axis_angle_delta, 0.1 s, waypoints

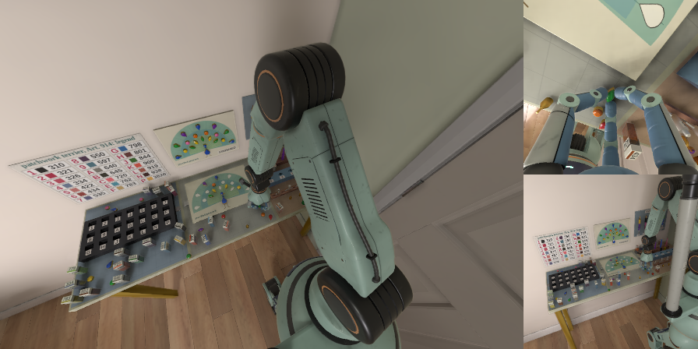R 361 43 817, 0 0 -100, -1 -100 0, 13, tips 0 -14 146, 13 8 146, -13 8 147. Base. Camera 38 180 1532, 54 -25 -81, -42 -91 0

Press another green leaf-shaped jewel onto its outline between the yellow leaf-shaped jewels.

position: 0.0 0.0 0.6; rotation: -0.08 0.56 0.83 0.4; gripper: 0.0; thumb: 0.0 0.3 -0.1; index: -0.2 -0.2 -0.2; middle: 0.3 -0.2 -0.1
base: 0.0 0.0 0.0
